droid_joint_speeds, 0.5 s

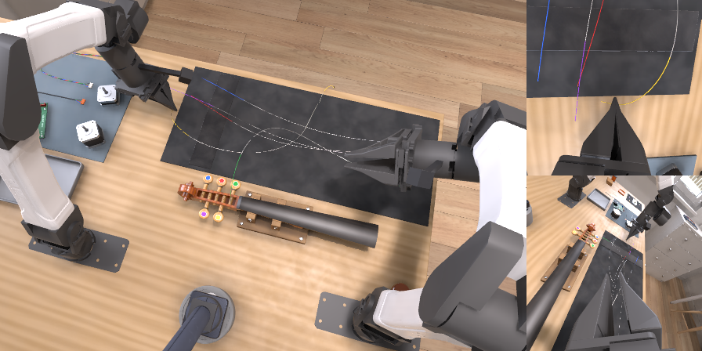R joints -11 2 112 82 26 26, 290 -181 205, 5 90 -42, 72 26 65, 16. L joints 2 23 102 58 75 80, 397 205 25, -6 -25 -97, -98 20 1, 0. Camera 45 -99 758, 32 9 -94, 25 -97 0

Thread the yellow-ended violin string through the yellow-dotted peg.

[0.00, 0.00, 0.00, 0.00, 0.00, 0.00, 0.79, 0.00, -0.01, 0.00, 0.01, 0.00, 0.00, 0.68]
